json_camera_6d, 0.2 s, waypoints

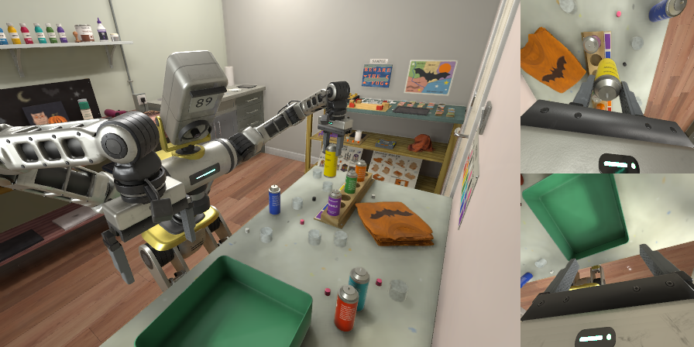R -170 137 455, 4 89 45, -64 37 -68, 110. L 262 -84 961, 3 89 45, -63 -33 70, 44. Base. Camera 632, -4 -89 -45
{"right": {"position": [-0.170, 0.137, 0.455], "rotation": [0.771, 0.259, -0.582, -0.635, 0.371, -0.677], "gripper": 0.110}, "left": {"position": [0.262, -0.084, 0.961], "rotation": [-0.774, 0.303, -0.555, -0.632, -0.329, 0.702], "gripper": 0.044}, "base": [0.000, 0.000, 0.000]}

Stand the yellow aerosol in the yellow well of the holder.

{"right": {"position": [-0.170, 0.137, 0.455], "rotation": [0.771, 0.259, -0.581, -0.635, 0.371, -0.677], "gripper": 0.110}, "left": {"position": [0.304, -0.105, 0.989], "rotation": [-0.773, 0.314, -0.551, -0.633, -0.328, 0.701], "gripper": 0.028}, "base": [0.000, 0.000, 0.000]}
